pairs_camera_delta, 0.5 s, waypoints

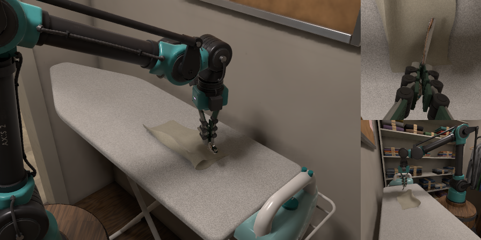R 77 49 1022, 0 83 55, 95 -17 26, 4. Camera 1569, 0 -83 -56

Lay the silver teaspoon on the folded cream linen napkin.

position x=-49 y=-28 z=+54 rotation rx=+0.0 ry=-19.8 rz=-12.5 grip=-4
